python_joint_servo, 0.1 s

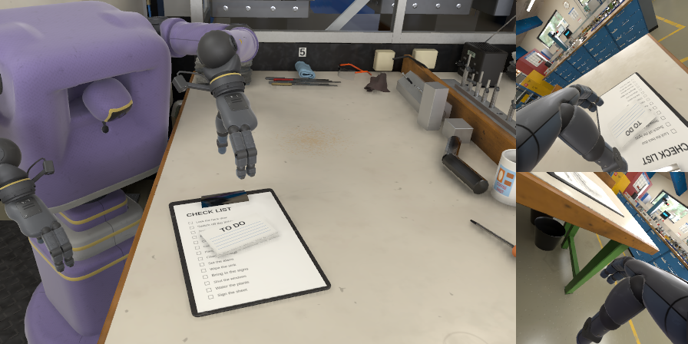R joints 56 70 -62 137 -145 74 -111, 453 -275 799, -1 0 -100, 100 0 -1, 83, tips 17 -11 104, 26 92 107, 7 92 107. L joints 107 8 -82 66 66 -70 42, 684 -1 986, 3 -2 -100, -95 32 -4, 83, tips 17 11 104, 26 -92 107, 7 -92 107. Torso joints 223. Camera 1205 -492 1361, -59 64 -49, 72 69 1
right.servo_j([0.979, 1.224, -1.088, 2.399, -2.538, 1.298, -1.942])
right.gripper.move(0.083)
right.move_thumb(0.017, -0.011, 0.104)
right.move_index(0.026, 0.092, 0.107)
right.move_middle(0.007, 0.092, 0.107)
left.servo_j([1.876, 0.147, -1.429, 1.152, 1.154, -1.219, 0.726])
left.gripper.move(0.083)
left.move_thumb(0.017, 0.011, 0.104)
left.move_index(0.026, -0.092, 0.107)
left.move_middle(0.007, -0.092, 0.107)
torso.move(0.223)

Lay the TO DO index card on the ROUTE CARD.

left.servo_j([1.875, 0.141, -1.429, 1.143, 1.155, -1.218, 0.723])
left.move_middle(0.007, -0.092, 0.106)
